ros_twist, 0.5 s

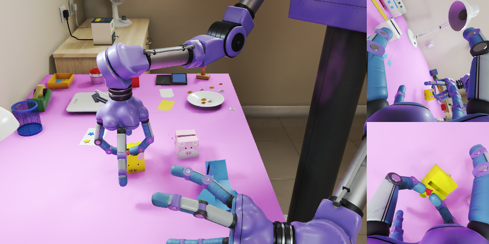R 714 -249 809, 0 -1 -100, -79 61 0, 17, tips 0 -19 162, 121 0 175, 0 17 162, -121 0 174. L 853 106 900, 62 -78 0, 32 26 91, 195, tips 0 110 179, 110 0 179, 0 -110 179, -110 0 179. Camera 1132 450 1359, -59 -65 -49, -74 67 0

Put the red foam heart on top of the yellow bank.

right_twist: {linear: {x: -0.006, y: -0.047, z: 0.035}, angular: {x: 0.00, y: 0.00, z: -0.24}}
right_gripper: {position: 0.031}
right_thumb: {thumb_x: 0.000, thumb_y: -0.012, thumb_z: 0.002}
right_index: {index_x: 0.032, index_y: 0.000, index_z: -0.021}
right_middle: {middle_x: 0.000, middle_y: 0.016, middle_z: 0.002}
right_ring: {ring_x: -0.032, ring_y: 0.000, ring_z: -0.020}
left_twist: {linear: {x: 0.000, y: 0.001, z: 0.000}, angular: {x: 0.00, y: 0.00, z: 0.00}}
left_gripper: {position: 0.195}
left_thumb: {thumb_x: 0.000, thumb_y: 0.000, thumb_z: 0.000}
left_index: {index_x: 0.000, index_y: 0.000, index_z: 0.000}
left_middle: {middle_x: 0.000, middle_y: 0.000, middle_z: 0.000}
left_ring: {ring_x: 0.000, ring_y: 0.000, ring_z: 0.000}
